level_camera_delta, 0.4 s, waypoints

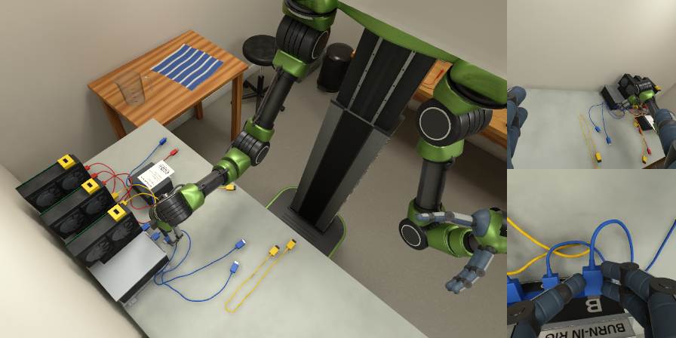R -209 989 378, 1 99 -15, 78 -10 -62, 13, tips 0 -14 144, 12 17 146, -12 16 146. L 428 589 209, -91 30 -29, -39 -34 86, 126, tips 0 75 145, 12 -74 147, -12 -74 147. Base. Camera 1934, 6 83 55, 100 -7 0

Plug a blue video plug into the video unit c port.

R498532498503498500487t500530483i500473487m500470484 L500500501500500500500 B500499500
